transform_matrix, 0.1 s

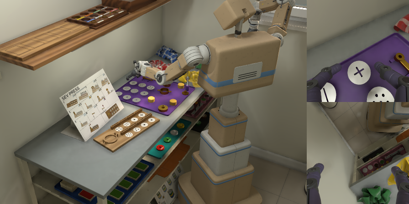R 360 -390 277, 0 0 -100, 0 100 0, 126, tips 0 -74 146, 0 74 147. L 640 423 63, 69 7 -72, 11 -99 0, 63, tips 0 40 146, 0 -40 146. Base. Camera -1530 1181 1285, 78 -33 -53, -39 -92 0
right matrix: -1.000 0.000 -0.002 0.360 0.000 1.000 0.000 -0.390 0.002 0.000 -1.000 0.277; gripper: 0.126; thumb: 0.000 -0.074 0.146; index: 0.000 0.074 0.147
left matrix: 0.715 0.108 0.690 0.640 0.079 -0.994 0.075 0.423 0.694 0.001 -0.720 0.063; gripper: 0.063; thumb: 0.000 0.040 0.146; index: 0.000 -0.040 0.146
base: 0.000 0.000 0.000

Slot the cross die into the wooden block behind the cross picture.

right matrix: -1.000 0.000 -0.001 0.360 0.000 1.000 0.000 -0.390 0.001 0.000 -1.000 0.277
left matrix: 0.715 0.108 0.691 0.640 0.078 -0.994 0.075 0.422 0.695 0.000 -0.719 0.041; thumb: 0.000 0.041 0.147
